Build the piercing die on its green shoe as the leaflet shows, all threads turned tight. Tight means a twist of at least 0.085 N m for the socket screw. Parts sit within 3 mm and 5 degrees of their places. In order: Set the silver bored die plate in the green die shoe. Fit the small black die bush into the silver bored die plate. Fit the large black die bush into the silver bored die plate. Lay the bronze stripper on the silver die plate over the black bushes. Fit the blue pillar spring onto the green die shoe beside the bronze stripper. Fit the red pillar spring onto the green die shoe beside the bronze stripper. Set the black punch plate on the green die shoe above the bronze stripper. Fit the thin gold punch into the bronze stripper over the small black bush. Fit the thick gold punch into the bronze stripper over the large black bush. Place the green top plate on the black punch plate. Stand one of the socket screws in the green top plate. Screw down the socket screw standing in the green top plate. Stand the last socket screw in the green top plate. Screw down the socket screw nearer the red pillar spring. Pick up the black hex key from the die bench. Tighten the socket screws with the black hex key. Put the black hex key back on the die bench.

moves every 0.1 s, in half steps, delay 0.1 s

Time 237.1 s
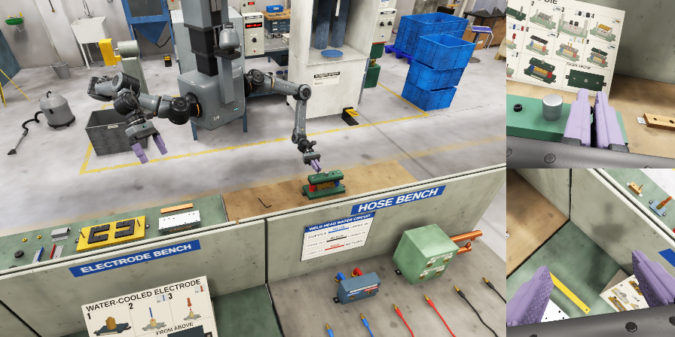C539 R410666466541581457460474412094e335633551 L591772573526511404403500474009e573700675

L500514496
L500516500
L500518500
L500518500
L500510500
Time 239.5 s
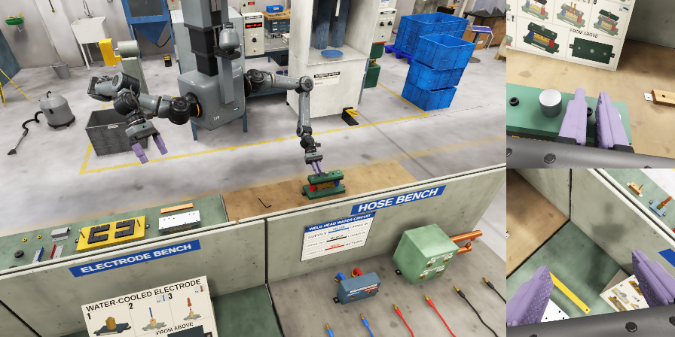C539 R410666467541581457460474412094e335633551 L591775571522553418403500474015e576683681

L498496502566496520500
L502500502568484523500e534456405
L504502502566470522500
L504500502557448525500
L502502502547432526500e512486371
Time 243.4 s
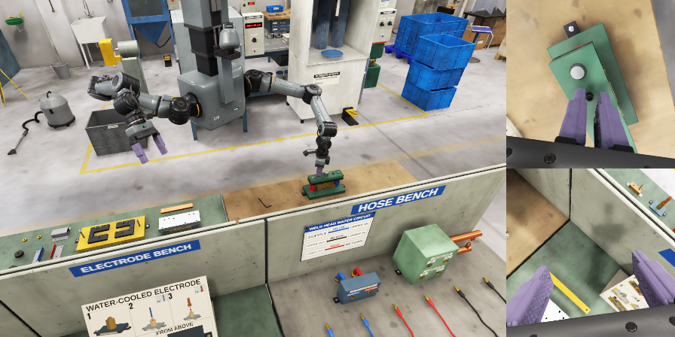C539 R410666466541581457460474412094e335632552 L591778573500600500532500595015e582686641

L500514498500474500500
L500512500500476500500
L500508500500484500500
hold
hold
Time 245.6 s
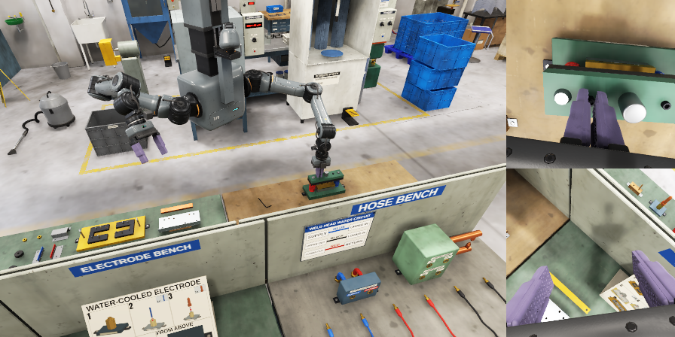C539 R410666466541581457460474412094e335632552 L591781572500600500600500496009e583681638

L500498500500610500500
L500498500500610500500
L500498500500610500500
L502500500500608500500e501476488
L502500500500608500500
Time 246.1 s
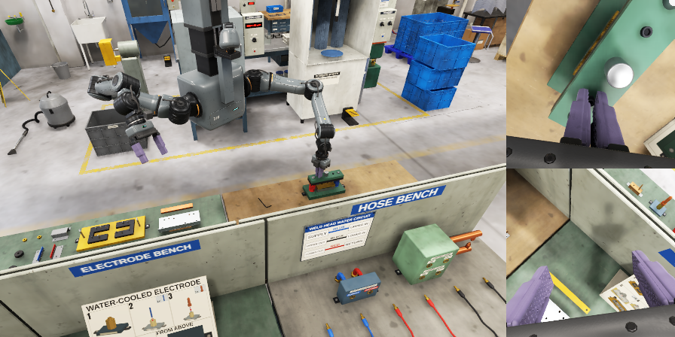C539 R410666467541581457460474412094e335632552 L591781572500600499547500412009e583675636

L502498500500608498500
L502498500500608498500
L502498500500610500500e500474484
L500498500500610500500
L500498500500610498500
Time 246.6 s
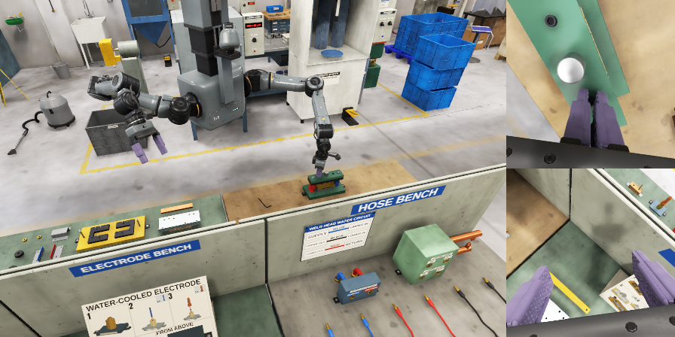C539 R410666466541581457460474412094e335632552 L591781573499600500448500415009e583669633

L500498500500608500500e501490492
L500498500500608500500
L500498500500608500500e500500500
L500498498500610500500
L500498498500610500500e500500498
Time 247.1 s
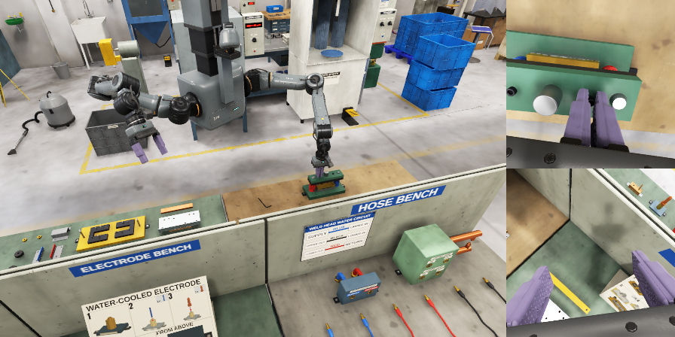C539 R410666467541581457460474412094e335633552 L591781573500600500400500501009e583667632

L500498500500610500500e502502502
L500498500500608502500e502500500
L500498500500608502500
L500498500500602500510
L500498500500564500504
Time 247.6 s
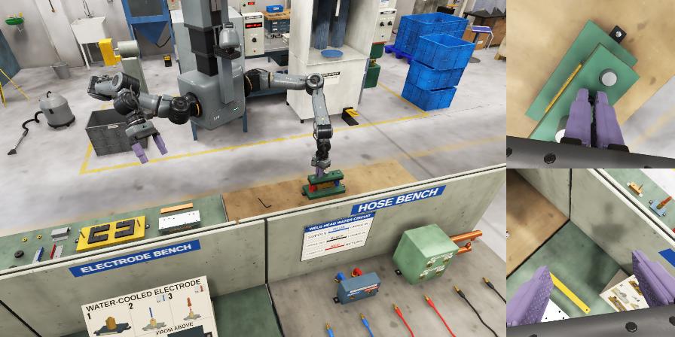C539 R410666467541581457460474412094e335632551 L591781573500600500450500586009e582666630

L500498500500522500500
hold
hold
hold
hold
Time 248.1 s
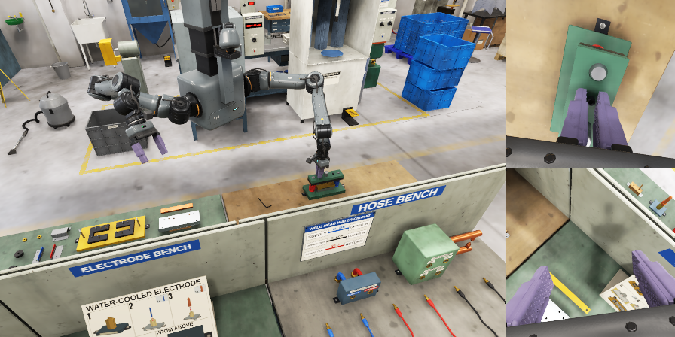C539 R410666466541581457460474412094e335632551 L591781572500600500467500594013e582665630

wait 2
L500502500500454500500
L500500500500408500500
L500500500500392500500
L500500500500390500500
L500500500500390500500
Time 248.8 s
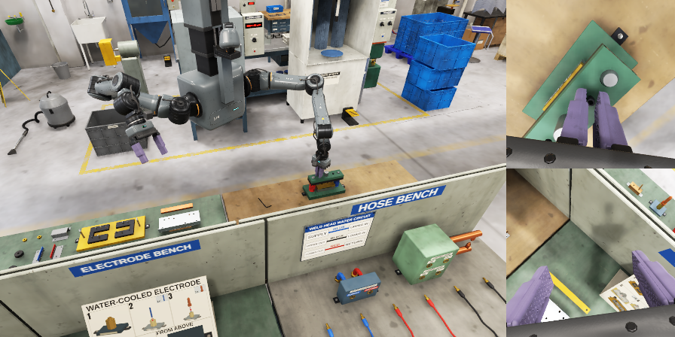C539 R410666467541581457460474412094e335632551 L591781572500600500416500555013e583670633

L500500500500392500500e501516510
L500500500500392500500
L500500498500390500500
L500502500500390500500
L500500500500392500500
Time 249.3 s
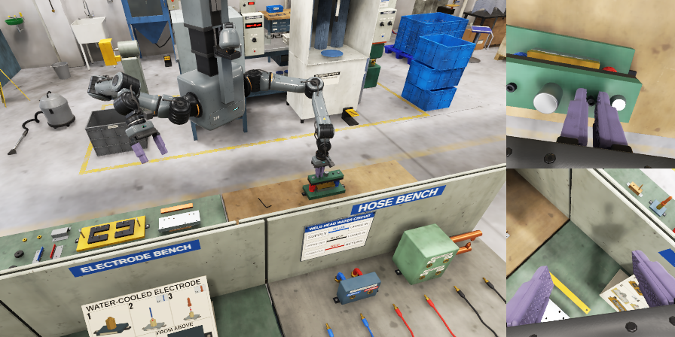C539 R410666466541581457460474412094e335632552 L591781572500600500411499455013e583676637

L500500500500392500500
L500500500500390500500
L500500500500392500500e500512504
L500500500500392500500
L500500500500390500500
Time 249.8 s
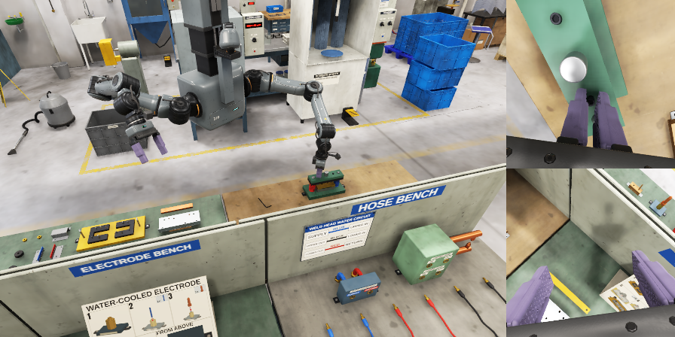C539 R410666467541581457460474412094e335633551 L591781572500600499493499400013e583681639

L500500502502390500500
L500500500500392500500
L500500498500392500500
L500502500500392500500
L500500498500392500500e496514500
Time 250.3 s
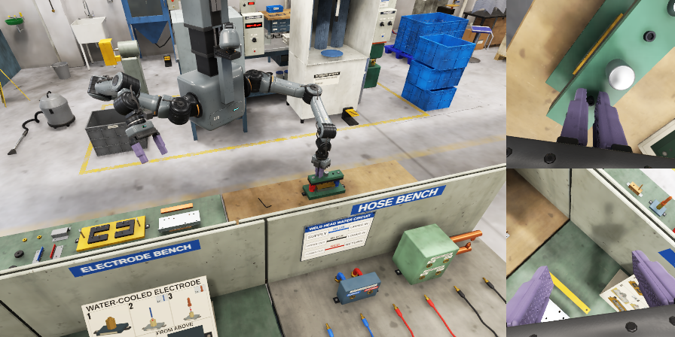C539 R410666467541581457460474412094e335633551 L591781572500600500582500443013e582687640

L500500502500390500500e500500498
L500500500500390500500e500496496
L500500500500392500500e500500498
L500500500500392500500e500496498
L498500500500390500500
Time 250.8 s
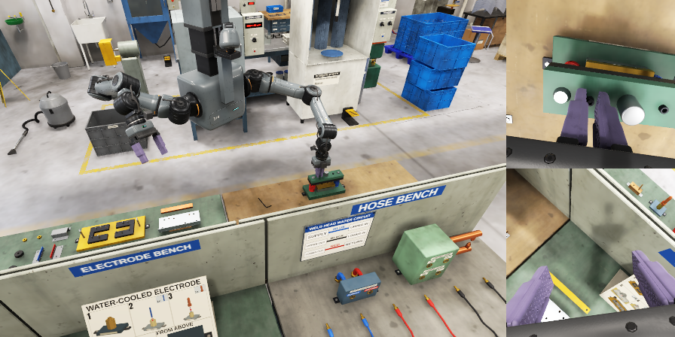C539 R410666466541581457460474412094e335632551 L591781572501600500591499542013e582687640

L500498500500390500500
L500502500500392500500e498512504
L500500500500400500500
L500500500500436500500
hold
